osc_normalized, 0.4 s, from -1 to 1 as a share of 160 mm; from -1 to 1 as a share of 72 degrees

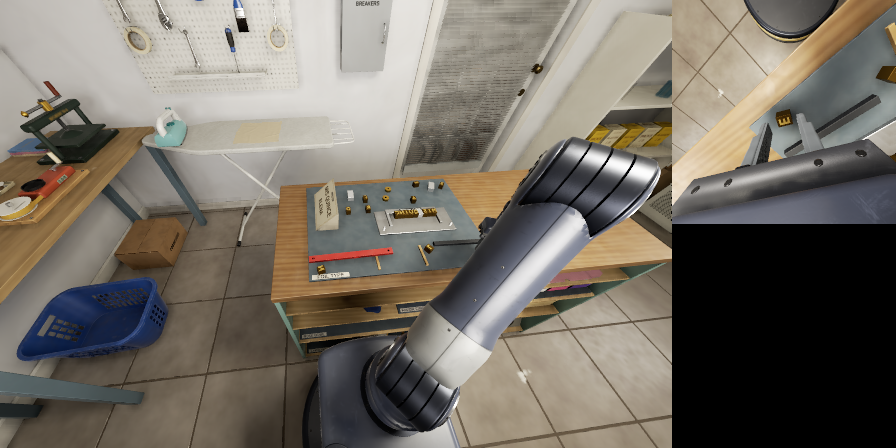R 373 -381 61, 0 0 -100, 41 91 0, 38. Base. Head -6 49. Camera 18 143 655, 66 -7 -75, -11 -99 0

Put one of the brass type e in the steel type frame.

[-0.005, -0.003, -0.041, 0.002, 0.000, -0.016, 0.31, 0.000, 0.000, 0.000, 0.000, 0.000]
